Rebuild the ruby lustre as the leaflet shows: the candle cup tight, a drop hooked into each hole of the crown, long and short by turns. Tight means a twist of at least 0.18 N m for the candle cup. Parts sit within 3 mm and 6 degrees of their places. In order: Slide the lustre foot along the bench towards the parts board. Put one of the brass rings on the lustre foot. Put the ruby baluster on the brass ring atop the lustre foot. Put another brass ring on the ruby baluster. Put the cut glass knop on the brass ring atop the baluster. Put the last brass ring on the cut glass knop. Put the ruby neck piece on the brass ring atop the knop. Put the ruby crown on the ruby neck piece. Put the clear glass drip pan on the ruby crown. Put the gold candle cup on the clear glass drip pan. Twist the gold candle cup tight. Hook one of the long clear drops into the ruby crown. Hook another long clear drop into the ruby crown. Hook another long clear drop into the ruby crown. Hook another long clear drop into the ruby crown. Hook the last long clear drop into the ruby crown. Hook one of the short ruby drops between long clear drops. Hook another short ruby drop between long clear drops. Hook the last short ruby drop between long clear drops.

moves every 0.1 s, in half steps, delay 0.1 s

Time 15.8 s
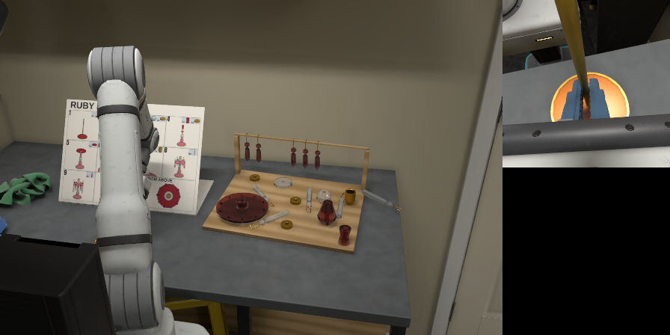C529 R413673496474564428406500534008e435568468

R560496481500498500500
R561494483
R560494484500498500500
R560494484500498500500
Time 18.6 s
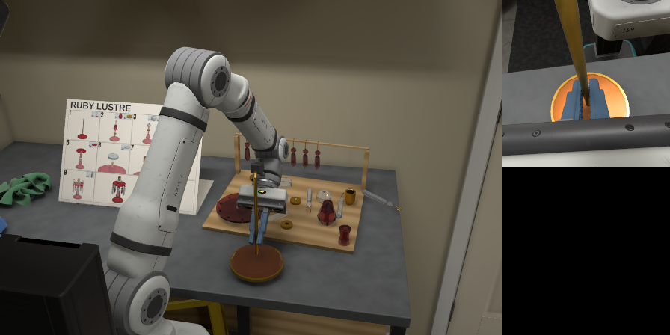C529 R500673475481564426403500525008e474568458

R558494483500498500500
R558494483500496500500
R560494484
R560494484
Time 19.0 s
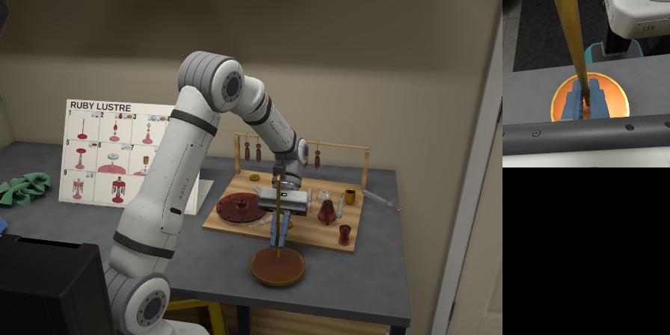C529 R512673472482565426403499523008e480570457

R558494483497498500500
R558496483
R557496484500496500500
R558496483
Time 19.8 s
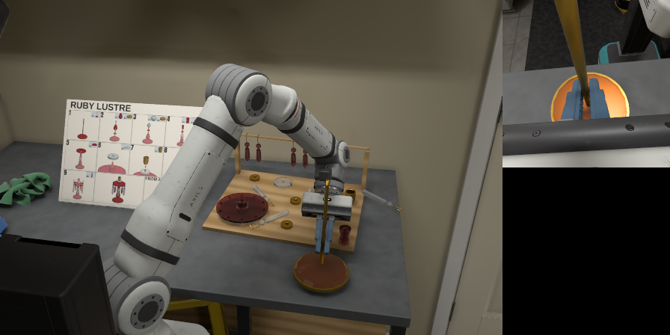C529 R537673466484565425402499521008e492576455

R541494487499498498500
R525494492
hold
hold
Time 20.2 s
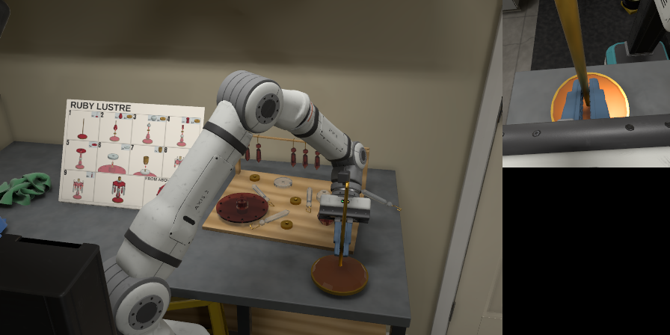C529 R544673464485564425402500520008e495578455

hold
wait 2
R497494500
hold
hold
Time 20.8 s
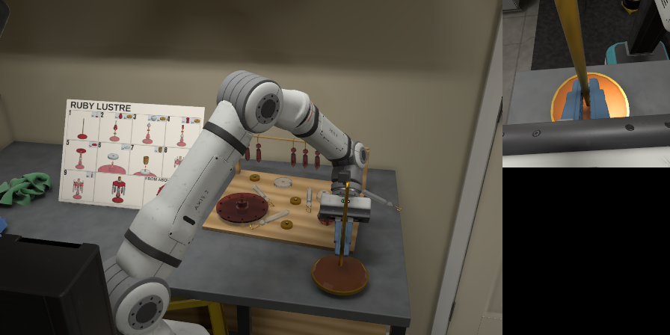C529 R544673464485564425402500520008e495578455

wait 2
R499498498
R499504498
R497508497
R497508497
R499506498
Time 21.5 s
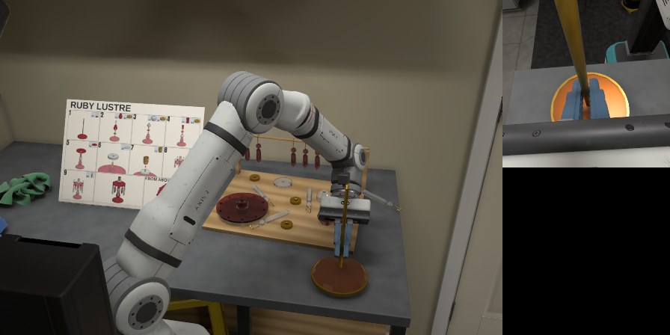C529 R544675464485565425402500520008e496579456

R500506500
R500506500
R499506498
hold
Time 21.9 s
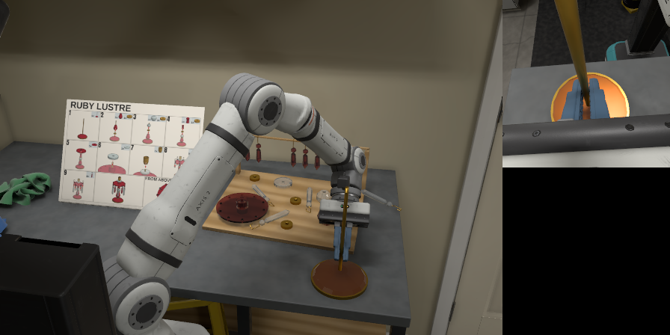C529 R544676464485564425402500520008e496580456

R499496498
hold
hold
hold
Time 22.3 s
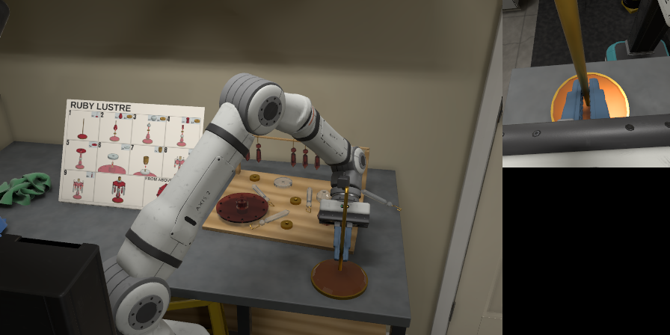C529 R544676464485564425402500520008e496580456

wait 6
R497500497500500500526
hold
hold
hold
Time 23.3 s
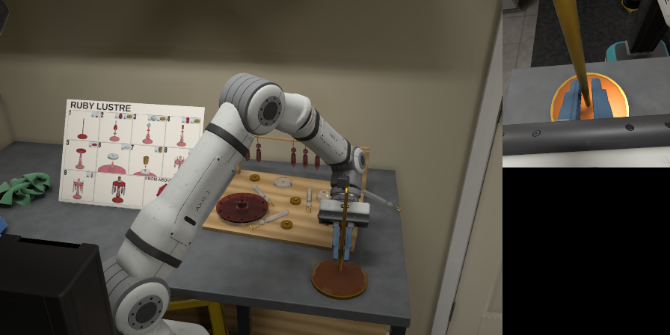C529 R544676464485564425402500520022e496580456

hold
hold
R500500500
R503488513
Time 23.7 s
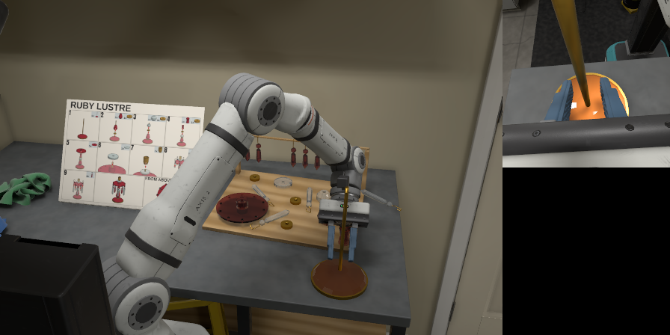C529 R544676464485564425402500520034e496580456

R504476530
R501468548501496502500
R493470560503492500500
R478484568504486499500
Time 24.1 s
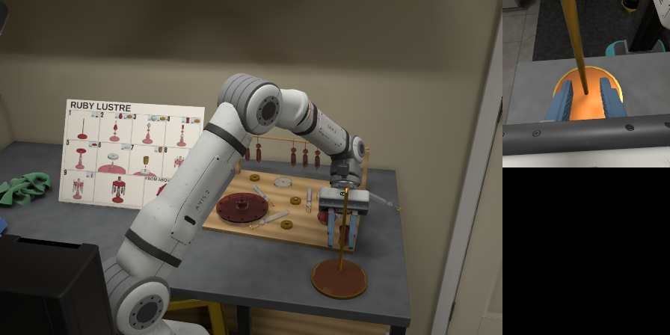C529 R544670474487565425401499517034e494580459

R464502569504480499516
R453514575506472501500
R445520584507468499500
R440520591507468499500
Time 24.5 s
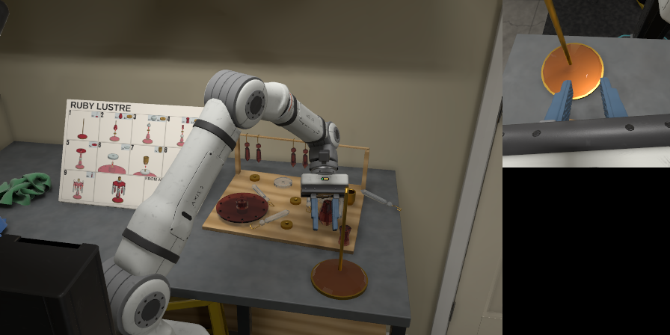C529 R535672490501568426400500499043e486580467

R439520592508468501500
R440522594510466502500
R440522591510466502500
R444520586508470501500
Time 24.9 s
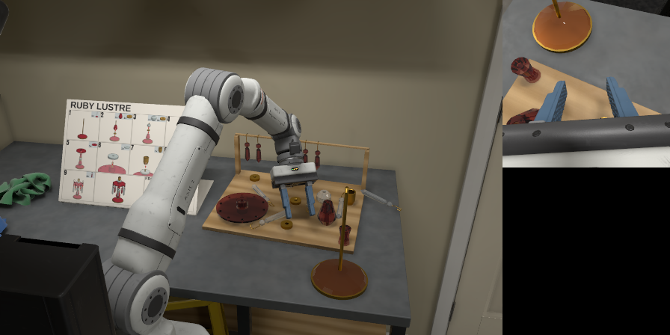C529 R523676509517572432403499475050e476582475

R450516575507474502500
R464512553504480502500
R476510533503486500500
R489506515
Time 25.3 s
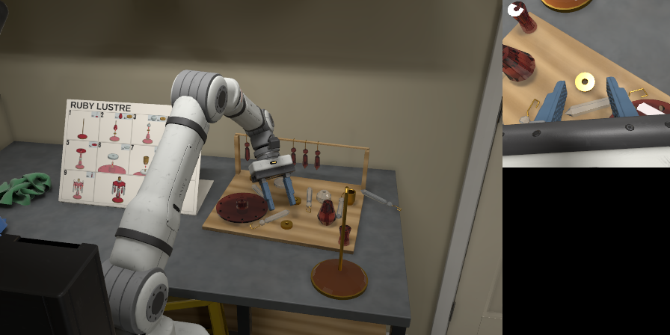C529 R515679522526574438408500461050e469585480

R495502504
R500500497501500502500
R500500497
hold
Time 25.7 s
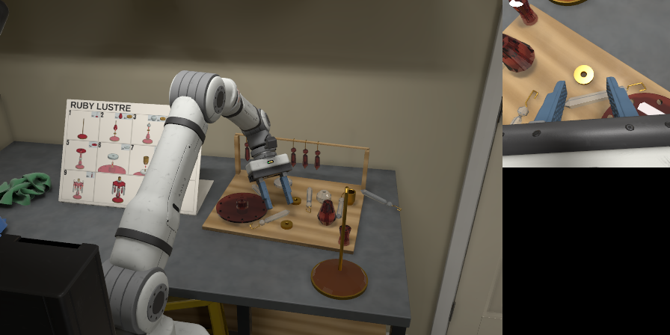C529 R514679523526574439408499460050e469585481

hold
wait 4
R508516485
R514530473
R516538466
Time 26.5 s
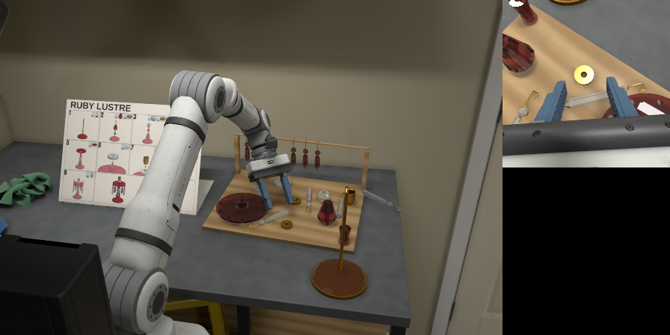C529 R515681521526574439408500460050e470585480

R514536467
R511532473
R509526477
R506514485
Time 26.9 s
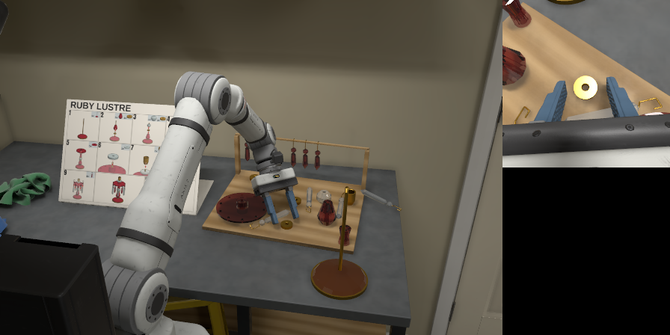C529 R518688516526574439408499460050e472585480

hold
hold
R497502497500500500460
R497502497500500500460
R499502498500500500460
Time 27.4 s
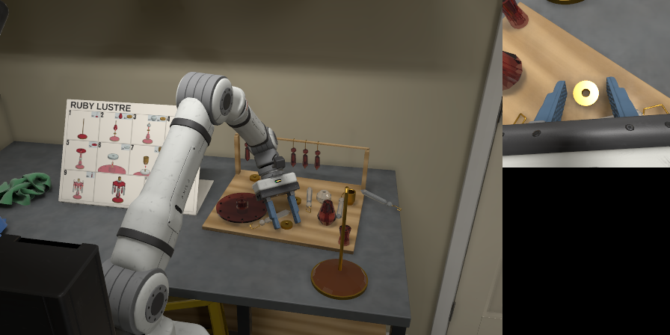C529 R519689514526574439408500460050e472585480

hold
R497502497500500500460
hold
hold
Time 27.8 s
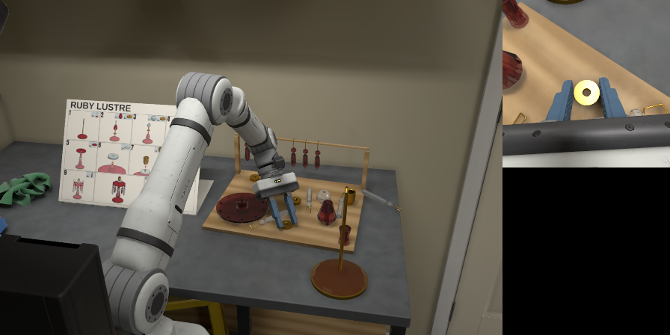C529 R519689515527574439408500460032e472585480

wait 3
R501486494501506502500
R502470490501512502500
R504462483502524499500
R502462477502538499500
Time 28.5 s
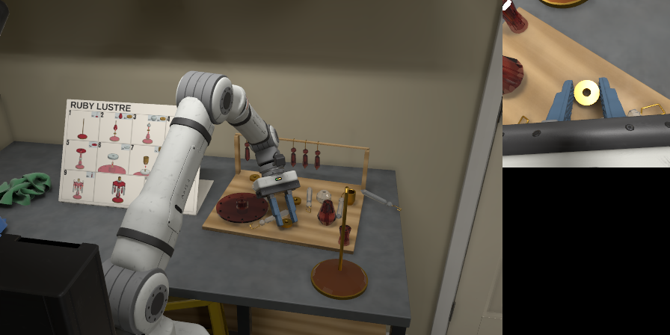C529 R519685513523575438406500465031e473584478

R504458471501554502500
R508450465501564502500
R508448462503568500500
R508446465503568500500
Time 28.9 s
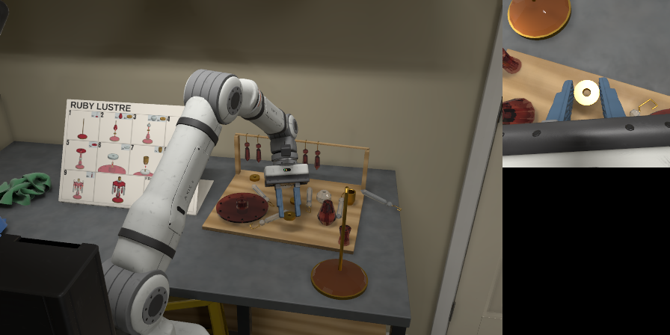C529 R520675508497575434400500504031e480582472

R506446466503568500500
R507448468501570502500
R509446470503570500500
R510446471502568499500
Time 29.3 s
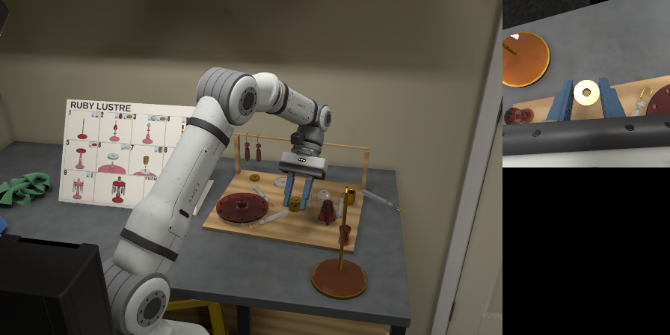C529 R522664502467577445414500551031e487578463

R510446471502568499500
R511448473502570499500
R513448471502570499500
R514450470500568500500
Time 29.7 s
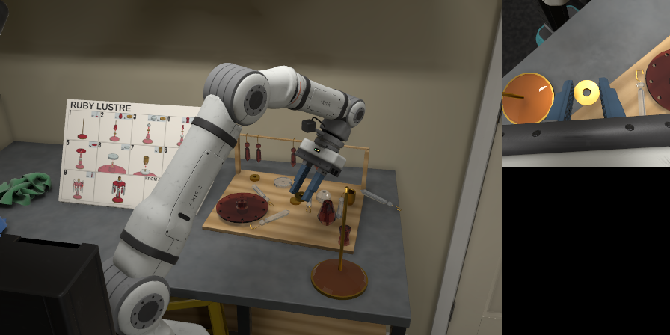C529 R524653497446578468449500586031e490572451

R516452469501568502500
R517454468501568502500
R520454465500568500500
R522456464500568500500
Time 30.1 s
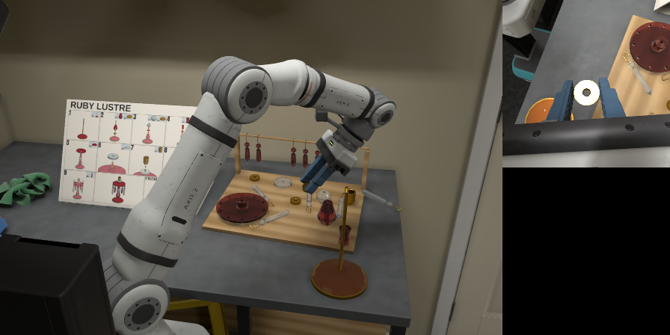C529 R527643491437578498496500600031e489566438

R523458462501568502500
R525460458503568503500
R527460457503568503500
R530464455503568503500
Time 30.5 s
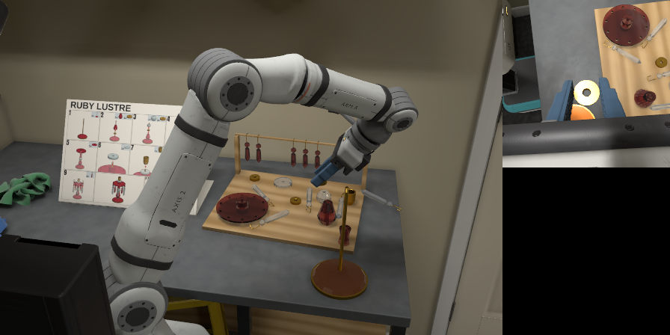C529 R532635484441577525538500592031e485561429

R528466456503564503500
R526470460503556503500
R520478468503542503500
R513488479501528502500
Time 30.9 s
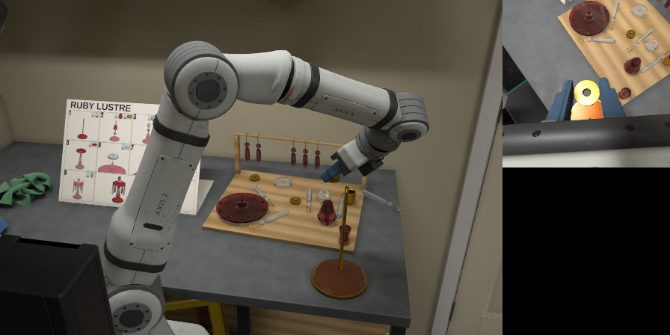C529 R538627475458575552578500563031e475555417

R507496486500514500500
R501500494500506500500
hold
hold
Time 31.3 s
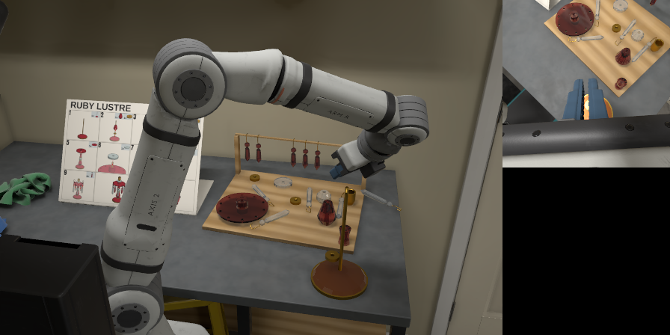C529 R540626473463574556584500555000e473554416

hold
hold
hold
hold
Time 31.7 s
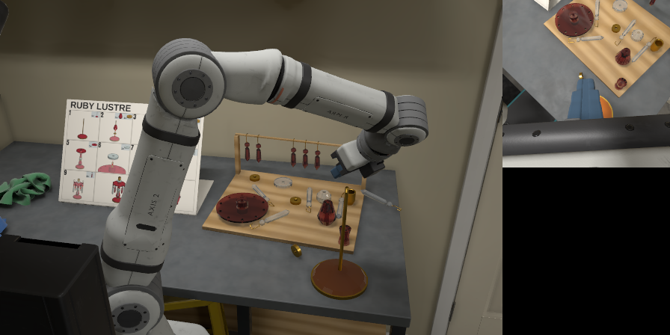C529 R540626474463574556583500555000e473554416

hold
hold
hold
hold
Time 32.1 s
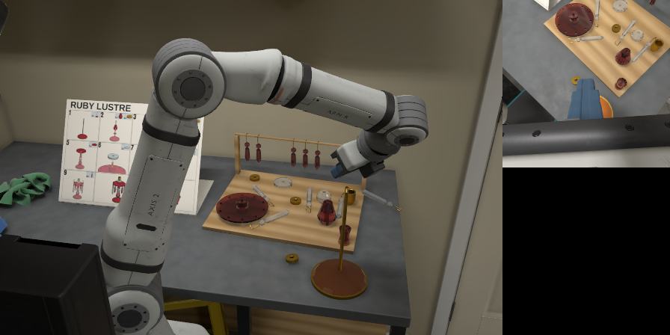C529 R540626474463574556583500555000e473554416

R497502497500500500540
R480512504499502498540
R456526513497508497540
R428548523496514498540
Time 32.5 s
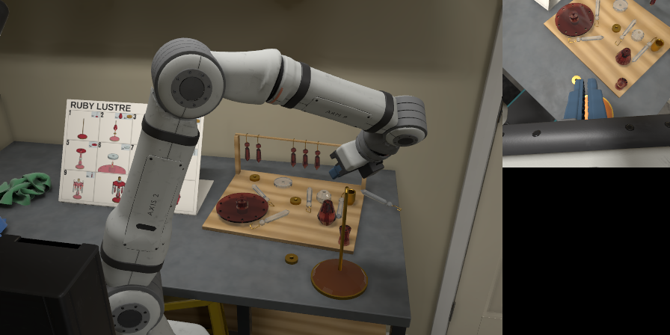C529 R537628474464575556584500554013e469553416

R414568527496518498533
R415594526496520498500
R428612520497520497500
R454628510500518500500
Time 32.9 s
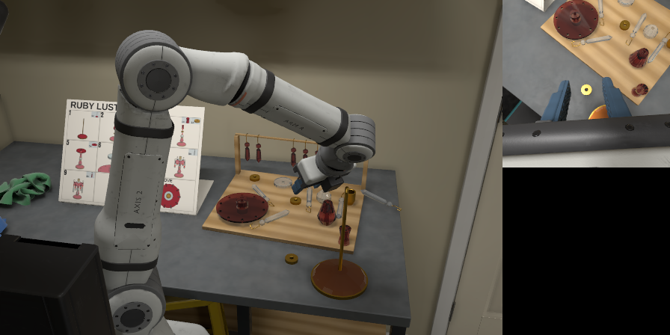C529 R520643480473577558590500543049e459550415

R479638499501514502500
R505636491504510502500
R520622483506508501500
R524592482504506502500
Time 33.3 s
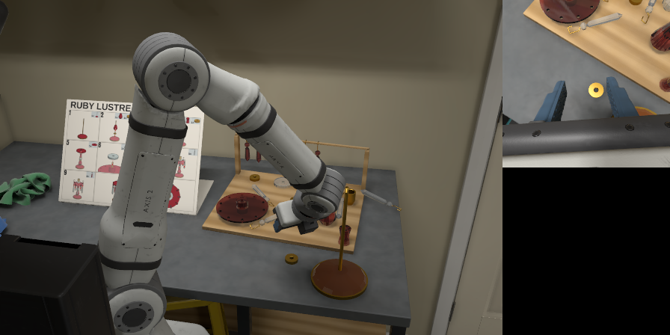C529 R517670481478576561594500534050e475555421

R520562486503504500500
R509530492
hold
R500502497500500500500
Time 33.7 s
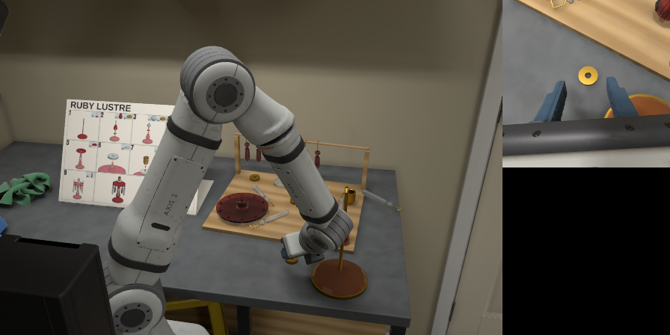C529 R520681479479574563595500532050e483559422

hold
R500504500
R498514510
R494528521
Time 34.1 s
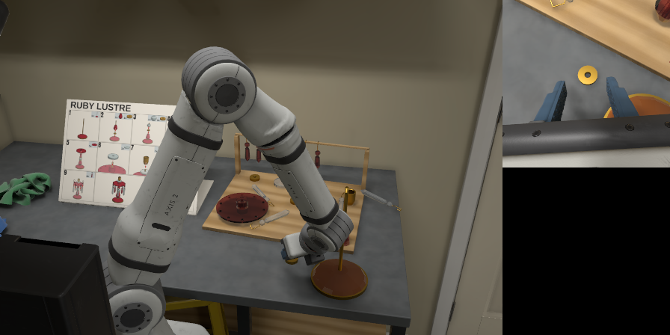C529 R520682479479574563595500532050e484559423

R493536529
R490536529
R492532525
R493526519
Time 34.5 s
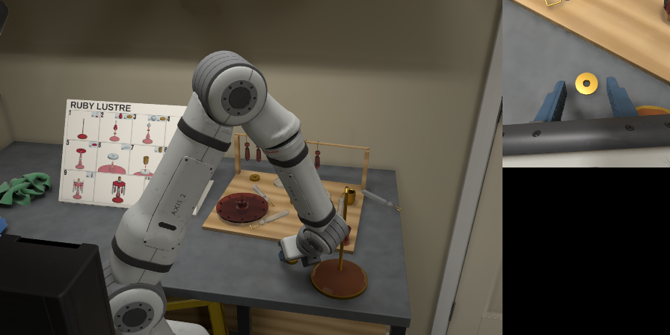C529 R519689485479575563595500532050e489563428

R496516511
R498506501
hold
R500500497500500500460
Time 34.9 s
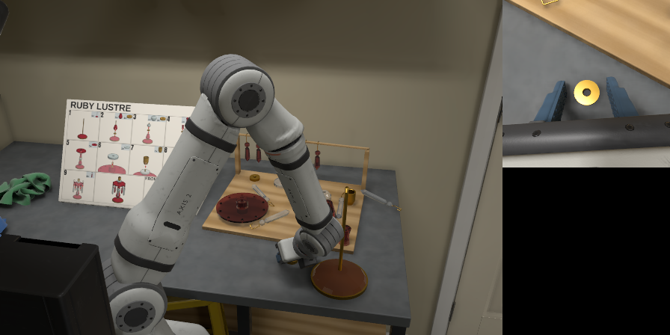C529 R518691488479575563595500532050e490564430

R500502497500500500460
R500502497500500500460
R500500497500500500461
hold
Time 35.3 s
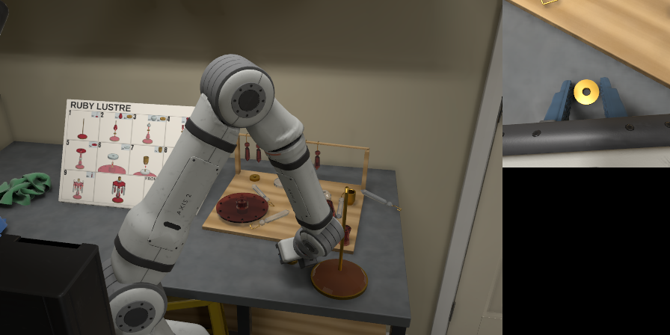C529 R518691487479575563595500532032e490564430

hold
hold
hold
R497476497
R495448497
